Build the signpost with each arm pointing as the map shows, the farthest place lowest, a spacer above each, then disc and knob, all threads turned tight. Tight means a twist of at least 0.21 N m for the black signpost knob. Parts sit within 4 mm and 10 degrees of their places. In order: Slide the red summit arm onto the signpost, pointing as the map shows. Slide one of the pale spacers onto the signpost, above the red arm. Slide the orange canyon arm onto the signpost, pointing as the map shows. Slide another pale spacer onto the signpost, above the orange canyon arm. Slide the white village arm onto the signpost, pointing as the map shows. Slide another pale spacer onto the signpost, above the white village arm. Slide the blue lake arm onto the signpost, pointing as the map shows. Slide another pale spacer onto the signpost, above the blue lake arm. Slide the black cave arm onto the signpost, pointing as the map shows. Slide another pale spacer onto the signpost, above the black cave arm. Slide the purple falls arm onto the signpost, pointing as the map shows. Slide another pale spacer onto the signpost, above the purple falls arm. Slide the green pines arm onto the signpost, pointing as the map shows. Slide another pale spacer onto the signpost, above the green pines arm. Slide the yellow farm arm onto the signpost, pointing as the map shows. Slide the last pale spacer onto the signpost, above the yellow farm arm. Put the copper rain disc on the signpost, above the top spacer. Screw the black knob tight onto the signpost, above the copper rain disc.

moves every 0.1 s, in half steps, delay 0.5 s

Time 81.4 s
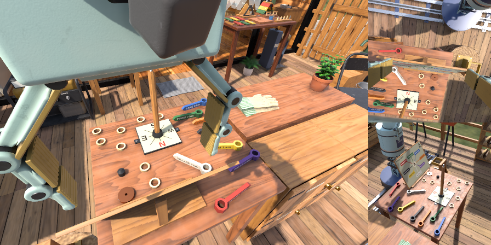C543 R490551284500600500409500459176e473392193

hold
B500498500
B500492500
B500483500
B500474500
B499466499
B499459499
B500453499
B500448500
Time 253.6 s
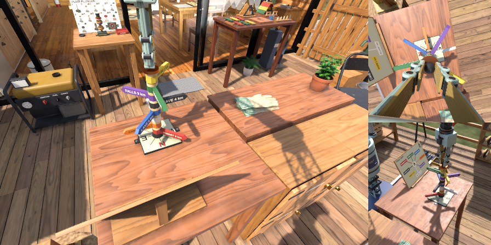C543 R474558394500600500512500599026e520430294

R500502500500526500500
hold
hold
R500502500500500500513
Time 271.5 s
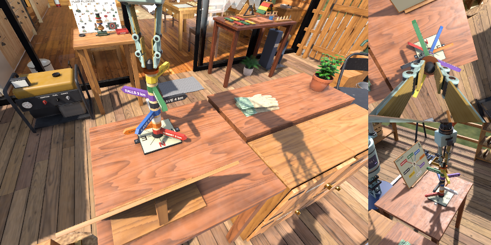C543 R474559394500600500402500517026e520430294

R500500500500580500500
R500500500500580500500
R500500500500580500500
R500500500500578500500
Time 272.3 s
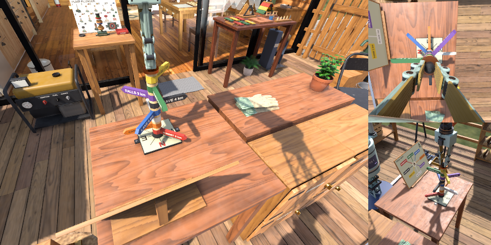C543 R474559394500600500490500600026e520430294

R500500500500572500500
R500500500500546500500
R500500500500516500500
hold
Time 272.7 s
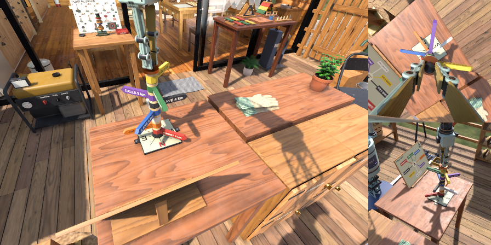C543 R474559394501600500549500587026e519431294

hold
R500500500500500500513
hold
hold
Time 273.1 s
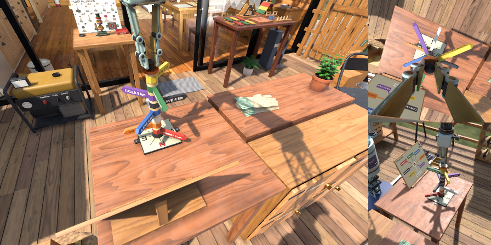C543 R474559394500600500580500560026e519431294

hold
R500500500500496500500
R500500500500488500500
R500500500500470500500
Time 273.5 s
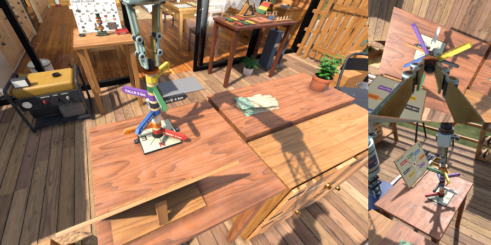C543 R474559394500600500581500559039e519431294

R500500500500444500500
R500500500500426500500
R500500500500420500500
R500500500500420500500
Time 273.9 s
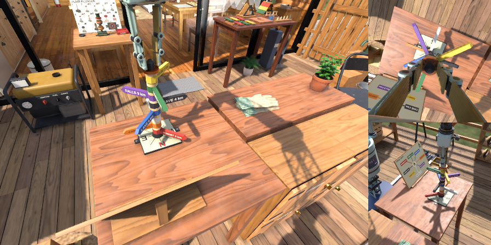C543 R474559394500600500578500562040e519431294

R500500500500420500500
R500500500500420500500
R500500500500420500500
R500500500500420500500
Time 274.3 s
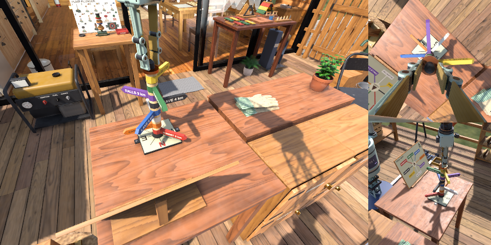C543 R474559394500600500538500593040e519431294

R500500500500422500500
R500500500500422500500
R500500500500420500500
R500500500500420500500
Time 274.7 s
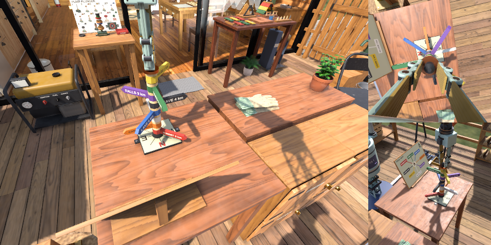C543 R474559394500600500478500598040e520430294

R500500500500420500500
R500500500500422500500
R500500500500422500500
R500500500500422500500
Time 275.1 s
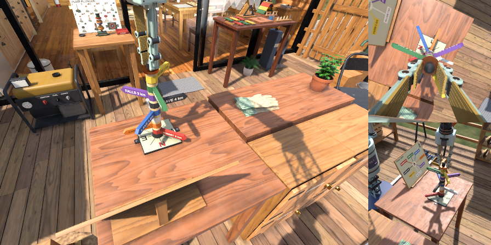C543 R474559394500600501432500573040e520430294

R500500500500420500500
R500500500499420498500
R500500500499422498500
R500500500500422500500
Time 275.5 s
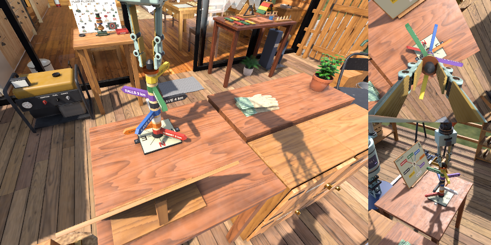C543 R474559394500600500401500513040e520430294

R500500500500420500500
R500500500500420500500
R500502500500420500500
R502500499500422500500
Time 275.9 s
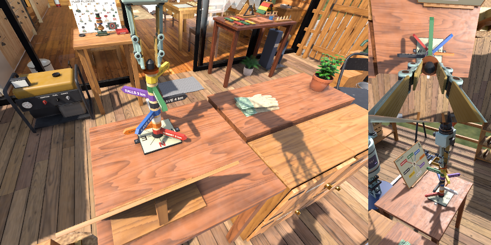C543 R474559394500600500411500454040e520431294

R500500500500422500500
R500500500500420500500
R500500500500420500500
R500500500500422500500
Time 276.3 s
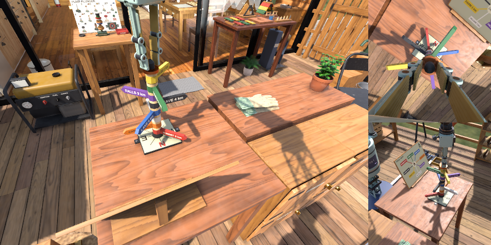C543 R474559394500600500454500411040e520431294

R500500500500422500500
R500500500500420500500
R500500500500420500500
R500500500500420500500
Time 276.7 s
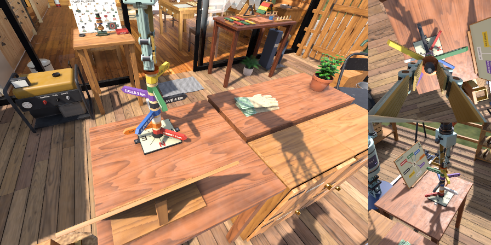C543 R475559394500600500505500400040e520431294

R500500500500422500500
R500500500500422500500
R500500500500420500500
R500500500500420500500
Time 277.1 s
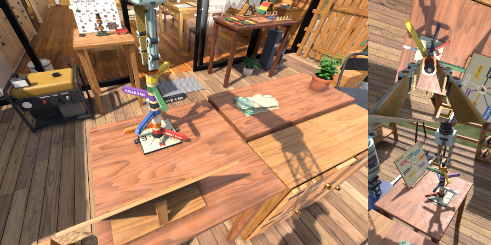C543 R474559394500600500567500426040e520431294

R500500500500428500460
R500500500500458500500
hold
hold
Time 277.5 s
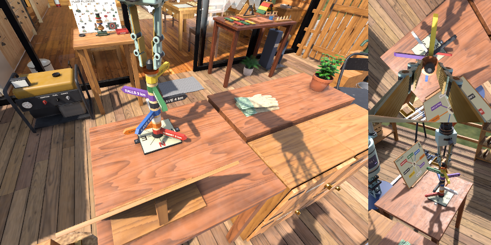C543 R474559394500600500595500470040e520431294

hold
hold
R500500500500502500500
R500500500500508500500
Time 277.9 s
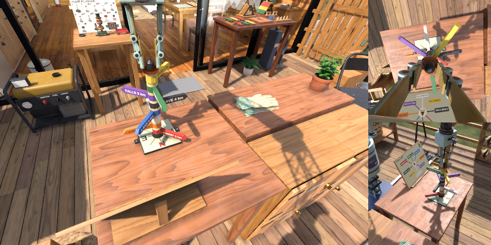C543 R474559394500600500599500511029e519431294

R500500500500522500500
R500500500500548500500
R501500502500568500500
R501500502500578500500
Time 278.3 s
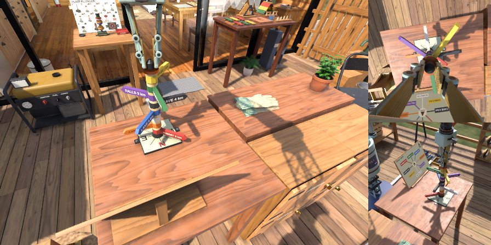C543 R474559394500600500599500511026e519431294

R500500500500580500500
R500500500500580500500
R500500500500580500500
R500500500500578500500
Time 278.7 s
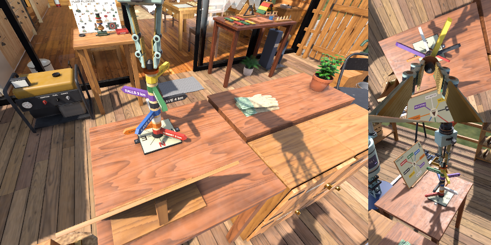C543 R474559394500600500597500478026e519431294

R500500500500578500500
R500500500500580500500
R501500502500580500500
R500500500500580500500
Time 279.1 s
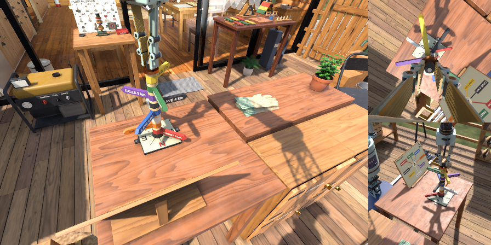C543 R474559394500600500572500431026e520431294

R500500500500580500500
R500500500500578500500
R500500500500578500500
R500500500500580500500
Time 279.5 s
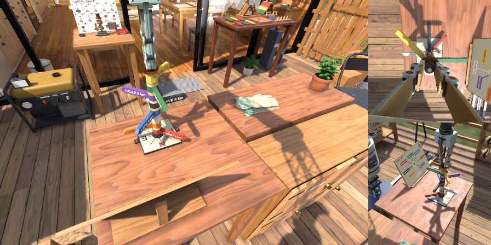C543 R474559394500600500513500401026e520431294

R500500500500580500500
R500500500500580500500
R500500500500578500500
R500500500500578500500
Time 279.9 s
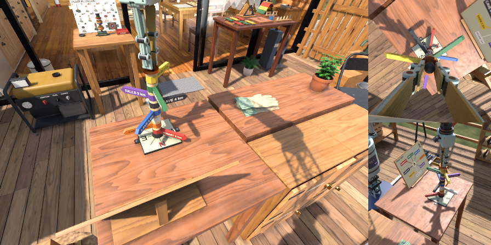C543 R474559394500600500454500411026e520431294

R500500500500580500500
R500500500500580500500
R500500500500580500500
R500500500500580500500
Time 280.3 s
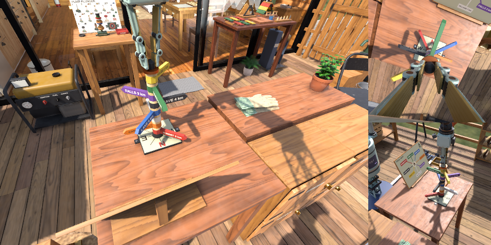C543 R474559394500600500415500447026e520431294

R500500500500580500500
R500500500500578500500
R500500500500578500500
R500500500500580500500
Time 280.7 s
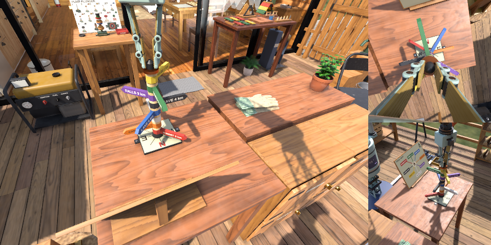C543 R474559394500600500401500513026e520430294

R500500500500580500500
R500500500500578500500
R500500500500580500500
R500500500500580500500
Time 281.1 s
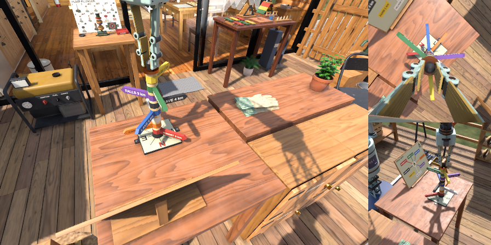C543 R475559394500600500421500561026e520430294

R500500500500578500500
R500500500500578500500
R500500500500580500500
R500500500500580500500
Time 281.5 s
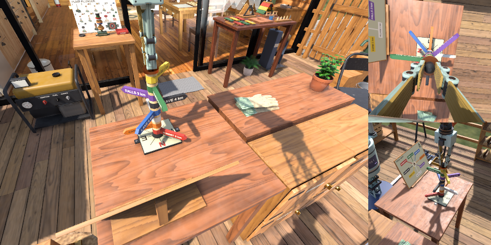C543 R475559394500600500470500595026e520430294

R500500500500578500500
R500500500500578500500
R500500500500556500500
R500500500500524500500
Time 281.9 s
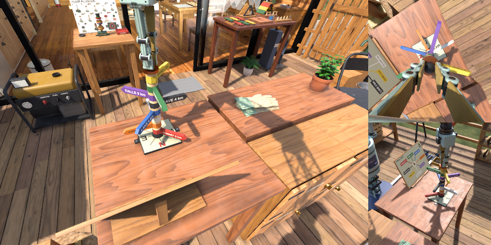C543 R475559394500600500538500593026e520430294

hold
hold
R500500500500500500512
hold
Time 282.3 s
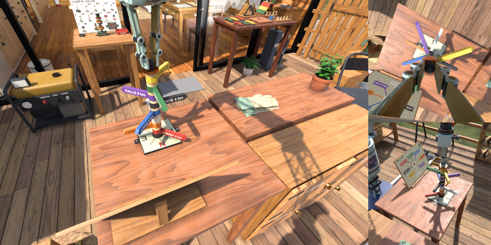C543 R474559394500600500578500563026e520430294

hold
hold
R500500500500496500500
R500500500500490500500
R500500500500476500500
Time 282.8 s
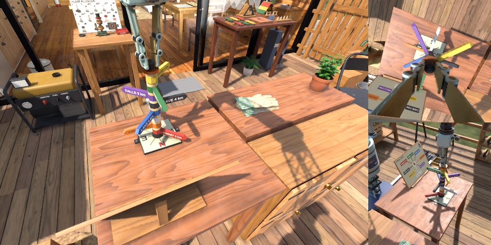C543 R474559394500600500581500559028e519431294

R500500500500450500500
R500500500500428500500
R500500500500420500500
R500500500500418500500
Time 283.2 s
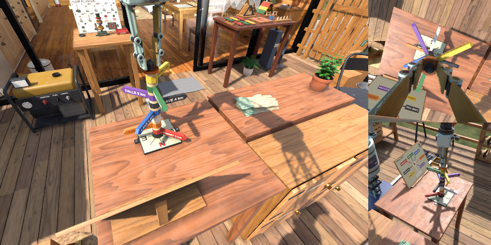C543 R474559394500600500580500560039e519431294

R501500502500418500500
R501500502500418500500
R500500500500420500500
R499500498500420500500
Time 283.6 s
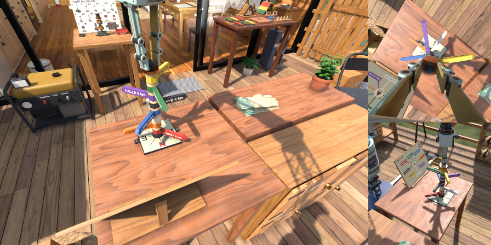C543 R474559394500600500548500588039e520430294

R500500500500418500500
R500500500500418500500
R500500500500420500500
R500500500500420500500
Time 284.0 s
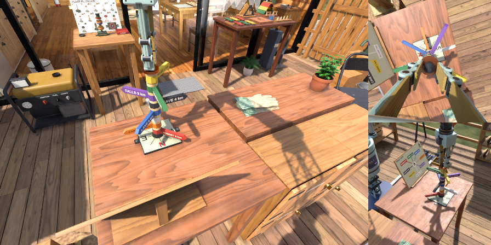C543 R475559394500600500495500600039e520430294

R500500500500420500500
R500500500500418500500
R500500500500418500500
R500500500500420500500
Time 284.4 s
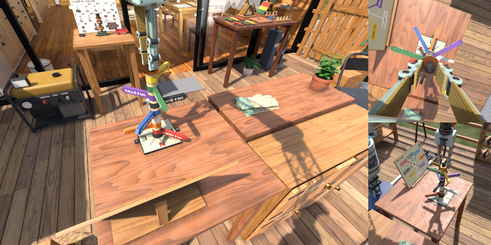C543 R475559394500600500438499578039e520430294

R500500500500420500500
R500500500500418500500
R500500500502418499500
R500500500502418499500
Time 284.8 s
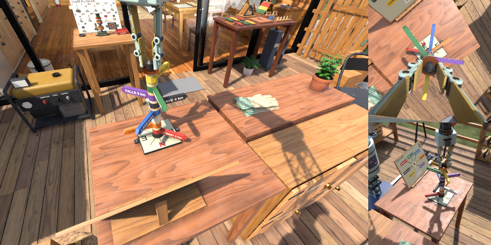C543 R475559394499600500402499520039e520430294

R500500500500420500500
R500500500500420500500
R500500500500426500461
R500498500500456500500
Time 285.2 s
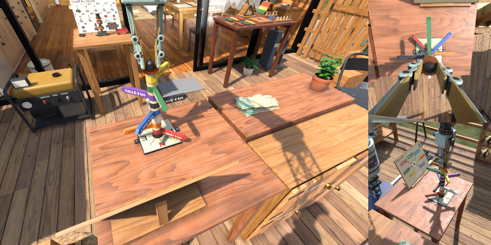C543 R475559394499600500409499459039e520430294

hold
hold
hold
R500500500
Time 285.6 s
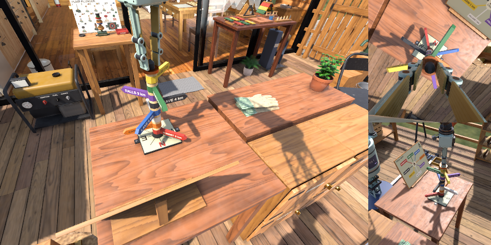C543 R475559394500600500449500414039e520430294

R500500500500502500500
R500500500500508500500
R500500500500522500500
R500500500500548500500
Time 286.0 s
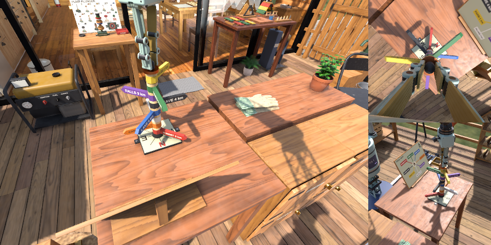C543 R474559394499600500460500408027e520431294

R500500500500570500500
R500500500500580500500
R500500500500582500500
R500500500500582500500
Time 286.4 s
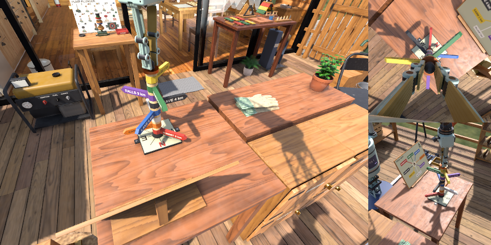C543 R474559394499600500456500410026e520431294

R500500500500582500500
R500500500500582500500
R500500500500582500500
R500500500500582500500
